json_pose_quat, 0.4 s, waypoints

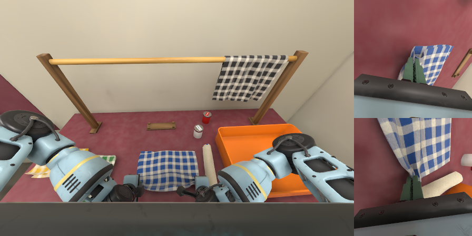R 287 -93 832, 54 2 -84, 84 1 54, 3. L 285 173 834, 48 -2 -88, 88 0 48, 3. Base. Head 0 45. Camera 116 1 1429, 71 0 -70, 0 -100 0
{"right": {"position": [0.287, -0.093, 0.832], "rotation": [0.193, 0.674, 0.684, 0.202], "gripper": 0.003}, "left": {"position": [0.285, 0.173, 0.834], "rotation": [0.182, 0.687, 0.684, 0.167], "gripper": 0.003}, "base": [0.000, 0.000, 0.000], "head": [0.002, 0.781]}

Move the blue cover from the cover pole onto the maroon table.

{"right": {"position": [0.279, -0.093, 0.823], "rotation": [0.192, 0.674, 0.685, 0.201], "gripper": 0.004}, "left": {"position": [0.278, 0.176, 0.825], "rotation": [0.173, 0.686, 0.686, 0.169], "gripper": 0.004}}
